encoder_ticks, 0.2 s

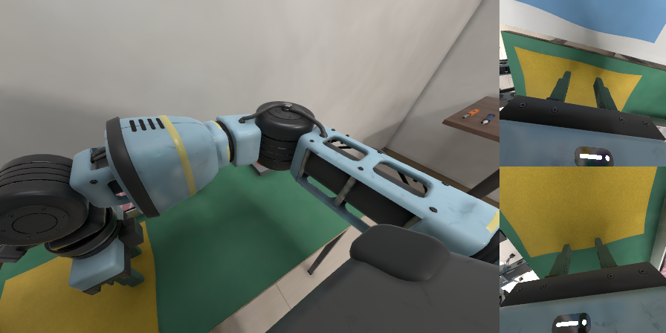R joints 129 0 -87 93 92 -93 4, 441 86 798, 0 0 -100, 100 -2 0, 44. L joints 148 65 -110 125 -83 85 -32, 438 296 798, 1 0 -100, 100 -1 1, 44. Torso joints 241. Base. Camera 235 -43 1147, 64 -39 -67, -52 -85 0
3515,2050,1056,3105,3093,994,2094,44,3737,2785,801,3473,1103,3012,1683,44,241,0,0,2048

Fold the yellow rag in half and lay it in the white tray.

3512,2042,1059,3098,3098,993,2096,44,3737,2794,802,3475,1109,3020,1676,44,241,0,0,2048
